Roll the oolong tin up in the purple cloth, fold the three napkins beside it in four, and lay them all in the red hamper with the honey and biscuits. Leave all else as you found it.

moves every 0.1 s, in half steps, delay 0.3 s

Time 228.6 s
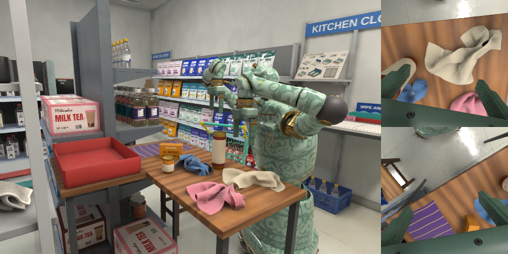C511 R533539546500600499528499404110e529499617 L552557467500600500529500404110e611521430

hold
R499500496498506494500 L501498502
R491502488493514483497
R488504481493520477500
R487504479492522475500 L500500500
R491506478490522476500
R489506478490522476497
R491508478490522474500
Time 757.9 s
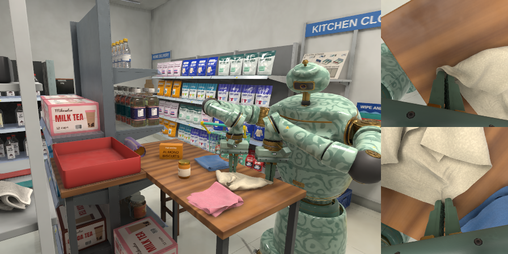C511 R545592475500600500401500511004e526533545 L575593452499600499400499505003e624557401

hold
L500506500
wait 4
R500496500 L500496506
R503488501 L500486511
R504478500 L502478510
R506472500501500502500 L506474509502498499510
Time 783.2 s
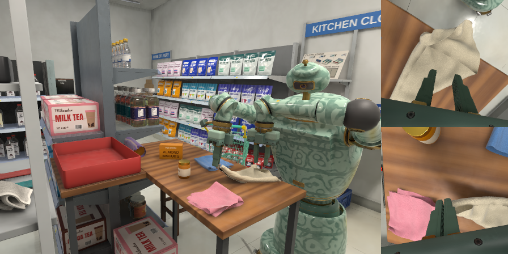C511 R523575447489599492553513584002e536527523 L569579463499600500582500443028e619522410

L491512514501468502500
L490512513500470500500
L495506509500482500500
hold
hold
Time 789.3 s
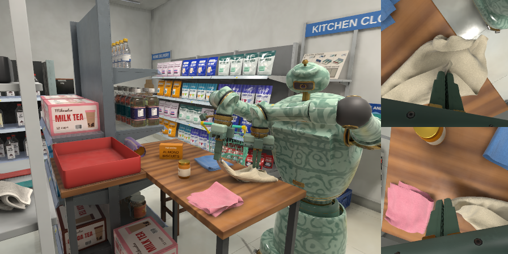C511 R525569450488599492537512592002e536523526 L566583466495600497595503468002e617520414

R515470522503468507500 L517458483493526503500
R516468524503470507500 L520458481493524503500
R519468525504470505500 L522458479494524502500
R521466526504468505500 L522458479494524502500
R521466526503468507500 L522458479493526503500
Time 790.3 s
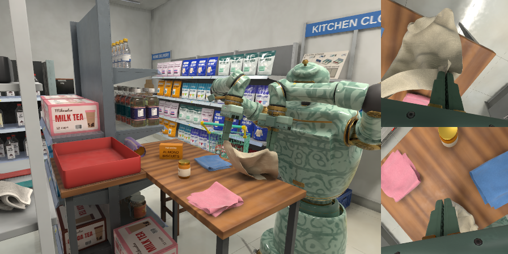C511 R534552461480597487479508597002e536510539 L576561455486598489570502429002e632510407

R526474522505470507500 L518464486492524501500
R526474522506470509500 L517466489491526499500
R526474522506470509500 L517466489491526499500
R527474524507470508500 L518468491489524500500
R529474525507470508500 L520468492489524500500
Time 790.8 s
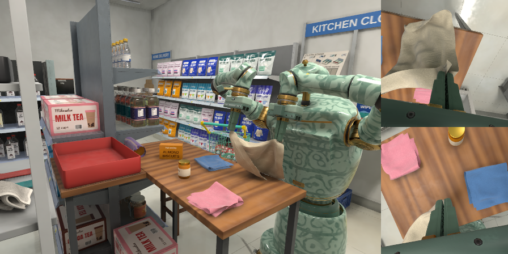C511 R540546467478596485454503589002e537506544 L580552451481597486554499416002e637509404

R531474524506470509500 L520466492489524500500
R530476522506470509500 L519468493490524497500
R529476525507470508500 L517470493491524499500
R531476524507470508500 L519470493489524500500
R533476523506470509500 L521470494489524500500
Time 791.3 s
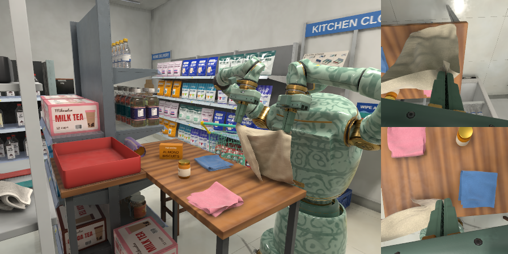C511 R547539473474595483431494572002e540500549 L585543448478596482533490406002e643506403

R534478525506470509500e505494513 L520470496489526500500e511498496
R534478527507470508500e501498508 L518472497491526499500
R532480526508470510500e503496507 L518474497490524497500
R534480525508470510500e504494509 L518472497489524500500
R536478526507470508500e502496506 L519474499489524500500e525484503
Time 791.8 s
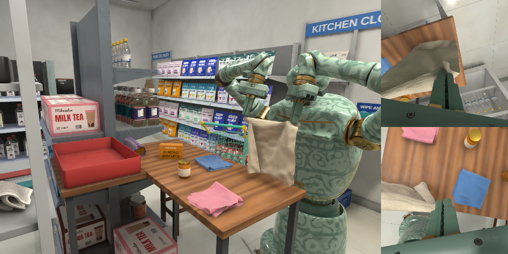C511 R557532480471594481413483547002e543496554 L590535446473594480508481402002e648505402

R536480525506472509500e501498504 L517476500491522499500e533478506
R522488517504484505500e501500502 L513484501496514500500e524484506
hold
hold
hold
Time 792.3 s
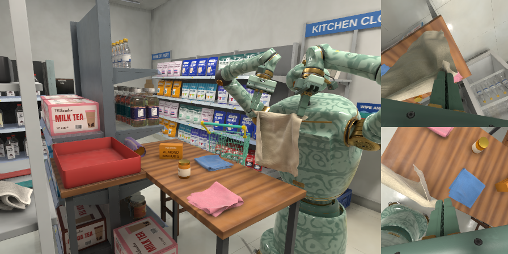C511 R565528486469592478406474524002e543496556 L594529446469592478489473404002e653501403

hold
hold
hold
hold
hold
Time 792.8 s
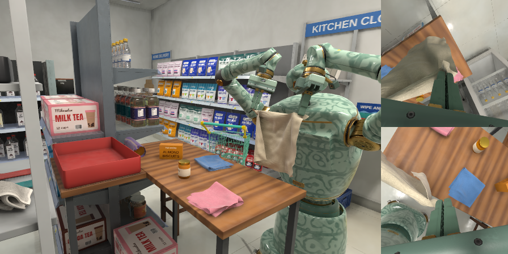C511 R565528486470593479406475523002e543496556 L594528446469592478488474404002e654501403

hold
hold
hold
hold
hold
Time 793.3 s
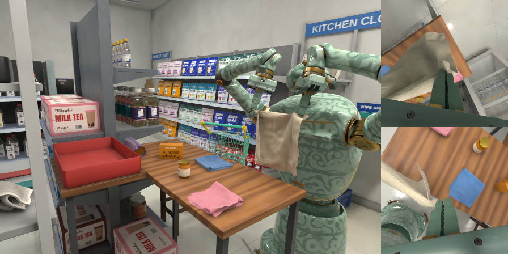C511 R565528486470593479406475523002e543496556 L594528446469592478488474404002e654501403

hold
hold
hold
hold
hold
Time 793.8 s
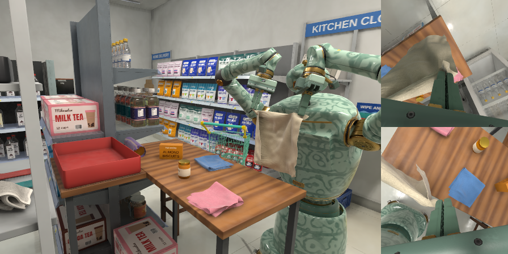C511 R565528486470593479406475523002e543496556 L594528446469592478488474404002e654501403

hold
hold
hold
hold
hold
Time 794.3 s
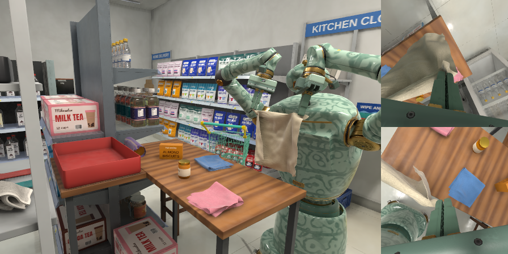C511 R565528486470593479406475523002e543496556 L594528446469592478488474404002e654501403

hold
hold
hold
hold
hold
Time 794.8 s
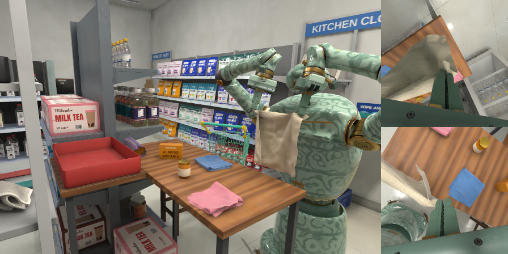C511 R565528486470593479406475523002e543496556 L594528446469592478488474404002e654501403

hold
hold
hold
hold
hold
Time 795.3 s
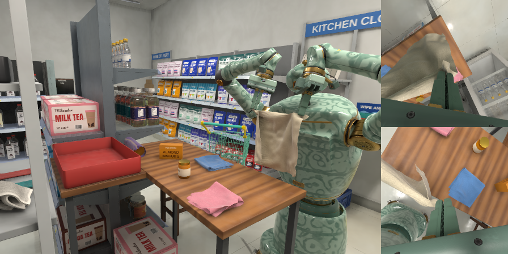C511 R565528486470593479406475523002e543496556 L594528446469592478488474404002e654501403

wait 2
R501500502500502500500
R501500502495514498500
R501498502491526495500
R501498502491532493500
R502500499488534492500
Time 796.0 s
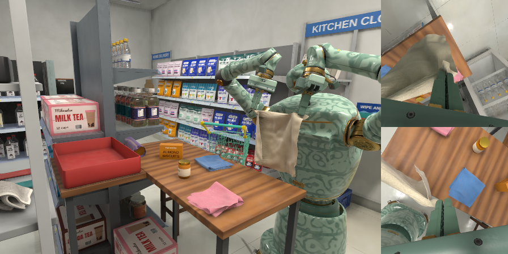C511 R565528486470593479406475524002e543496556 L594528446469592478488474404002e654501403

R502500499488534492500
R501498502489534494500
R501498502489534494500
R503498501489534494500
R500500500488534492500
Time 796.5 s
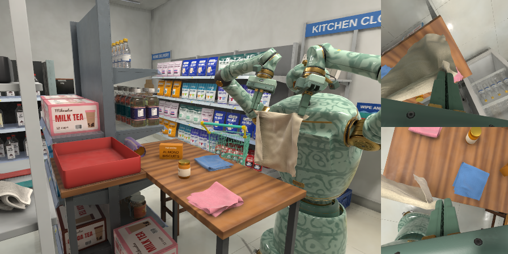C511 R565528486470593478416485551002e542497555 L594528446469592478488474404002e654501403

R500500500488534492500
R501500502488534492500
R503498501489534494500
R503498501489534494500
R501498502488534492500
